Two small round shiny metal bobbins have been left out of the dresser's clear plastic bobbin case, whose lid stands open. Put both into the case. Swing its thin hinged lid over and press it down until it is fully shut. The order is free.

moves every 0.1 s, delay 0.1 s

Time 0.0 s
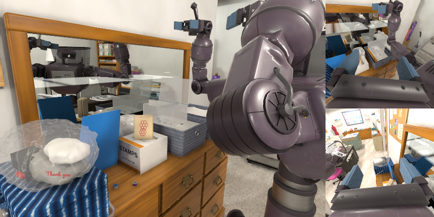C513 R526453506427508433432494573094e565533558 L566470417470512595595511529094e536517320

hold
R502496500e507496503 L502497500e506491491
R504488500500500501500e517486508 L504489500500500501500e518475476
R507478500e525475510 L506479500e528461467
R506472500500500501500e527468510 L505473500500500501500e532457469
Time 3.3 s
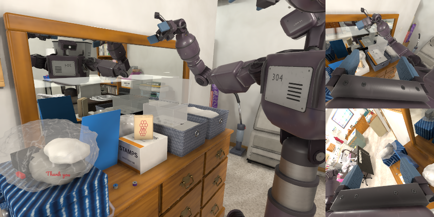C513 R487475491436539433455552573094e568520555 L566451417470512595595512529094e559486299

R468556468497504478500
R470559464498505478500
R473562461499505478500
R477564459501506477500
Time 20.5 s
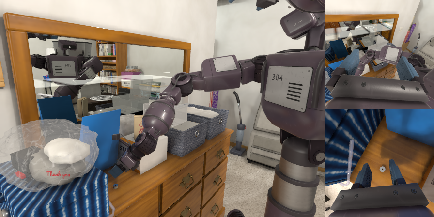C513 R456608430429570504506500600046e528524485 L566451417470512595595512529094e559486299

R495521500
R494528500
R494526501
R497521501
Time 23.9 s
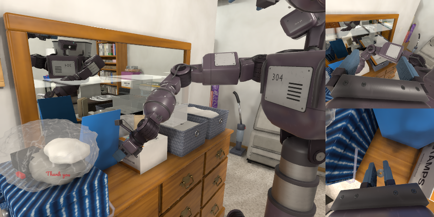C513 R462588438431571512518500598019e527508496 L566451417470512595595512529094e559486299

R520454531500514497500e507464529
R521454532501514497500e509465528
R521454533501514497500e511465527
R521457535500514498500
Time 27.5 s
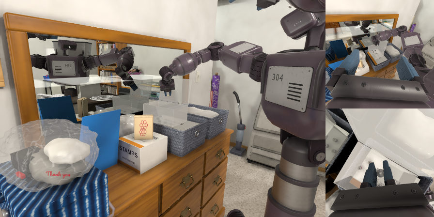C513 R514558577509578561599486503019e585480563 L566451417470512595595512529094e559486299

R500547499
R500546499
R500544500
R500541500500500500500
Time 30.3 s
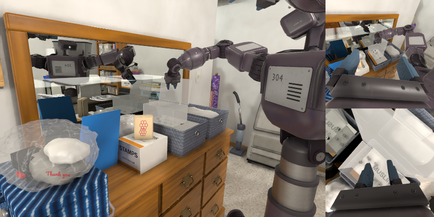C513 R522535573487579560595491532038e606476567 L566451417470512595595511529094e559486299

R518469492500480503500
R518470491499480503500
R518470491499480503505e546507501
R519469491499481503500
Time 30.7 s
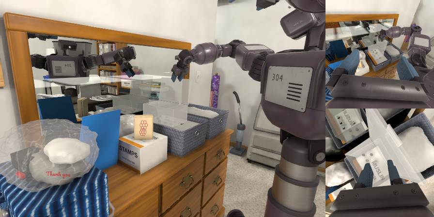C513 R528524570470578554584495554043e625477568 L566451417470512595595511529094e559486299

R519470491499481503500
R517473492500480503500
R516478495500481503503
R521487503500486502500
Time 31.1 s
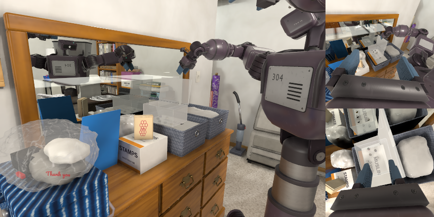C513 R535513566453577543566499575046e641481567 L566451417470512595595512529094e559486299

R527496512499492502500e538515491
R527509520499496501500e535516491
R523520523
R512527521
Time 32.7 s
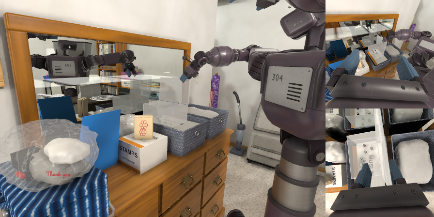C513 R537528568453576544560491580046e643482566 L566451417470512595595511529094e559486299

R476510471507500495500
R476514472506500495500
R477517473506500495500
R478520474507500495500
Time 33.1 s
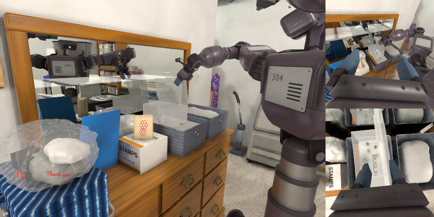C513 R526534556459575552559478578046e623478568 L566451417470512595595512529094e559486299

R480523475507500494500
R481526478507500494500
R483527480507500495500
R486526484506500496500
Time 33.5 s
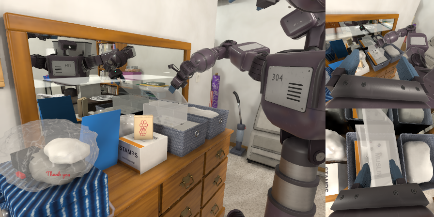C513 R520543548464572559557467575046e602476566 L566451417470512595595512529094e559486299

R489525487505500496500e462500491
R491524490505500496500
R492524491505500496500
R493523492504500496500
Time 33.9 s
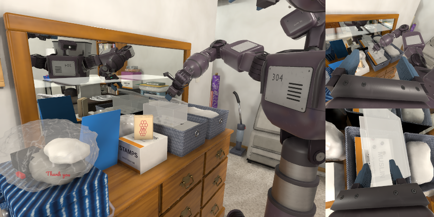C513 R515554543468569565555457572046e587477562 L566451417470512595595512529094e559486299

R493520493503500497500
R493516492
R494513492
R496512493
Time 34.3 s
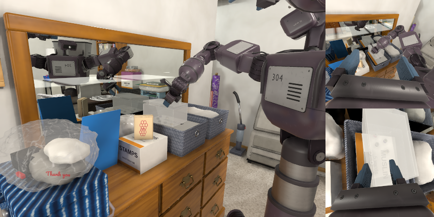C513 R513560540469568566554455571046e578480559 L566451417470512595595512529094e559486299

R498512497500500500500
R499513499
R499511499
R500508499
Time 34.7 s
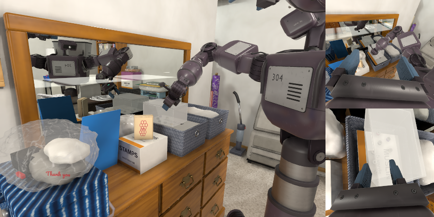C513 R512564539469568567554454571047e575482558 L567451416470512595595512529094e559486299

hold
hold
hold
R502494497498500500505
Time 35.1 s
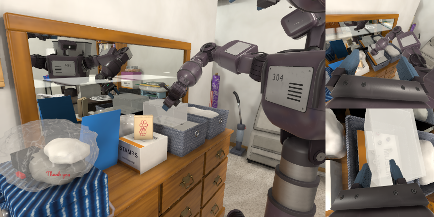C513 R512564539470567567554453570048e574482558 L567451416470512595595512529094e559486299

R506481492498500500521e509489502
R513465488
R521457486500500501540
R527456487
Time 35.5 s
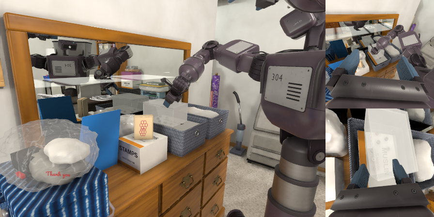C513 R517553534469568566554455571075e581477560 L566451417470512595595512529094e559486299

R528460490500500500519
R524469493
R518478495
R509488497
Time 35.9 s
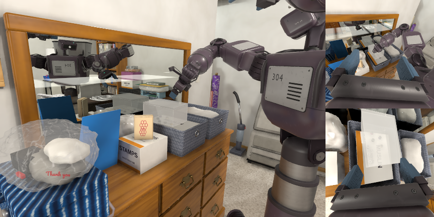C513 R527539531469568566554455571094e591474563 L566451417470512595595512529094e559486299

hold
R500500500
hold
hold
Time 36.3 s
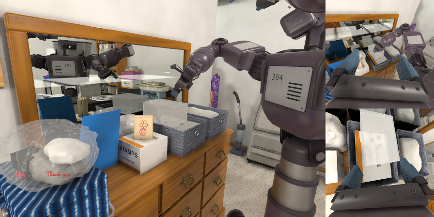C513 R528538531469568566554455571094e591474563 L566451417470512595595511529094e559486299

hold
hold
hold
hold
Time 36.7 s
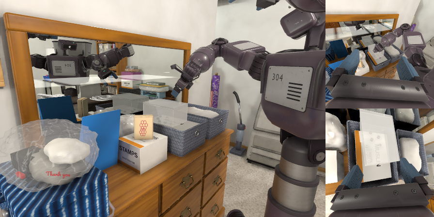C513 R528538531470568566554455571094e591474563 L566451417470512595595512529094e559486299

hold
hold
hold
hold
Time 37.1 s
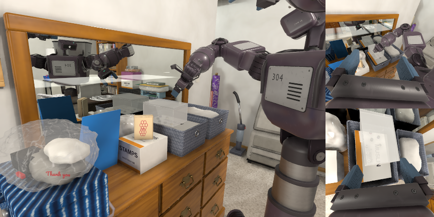C513 R528538531470568566554455571094e591474563 L566451417470512595595512529094e559486299

done
